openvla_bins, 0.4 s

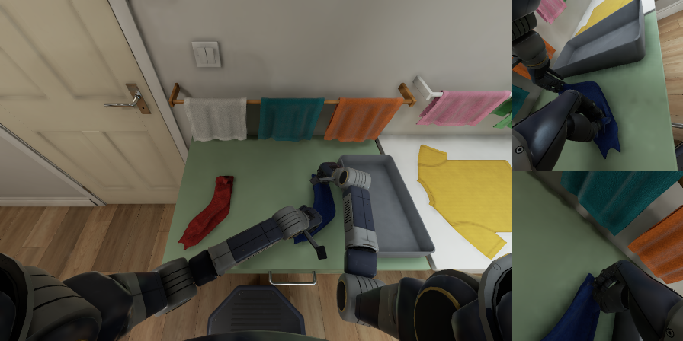R 265 45 845, 0 53 85, -5 -85 53, 0, tips 17 50 119, 23 60 125, 4 55 124, -13 53 122, -27 55 109. L 174 209 733, -3 59 81, -79 48 -38, 0, tips 13 -49 121, 23 -56 126, 2 -56 126, -12 -49 122, -28 -50 110. Base. Head 0 55. Camera 1558, 0 -57 -82

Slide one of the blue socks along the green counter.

126 127 132 159 127 128 0 128 128 128 128 128 128 128 128 128 128 128 128 128 128 128 124 130 128 109 108 140 0 128 128 128 128 128 128 128 128 128 128 128 128 128 128 128 128 128 128 128 128
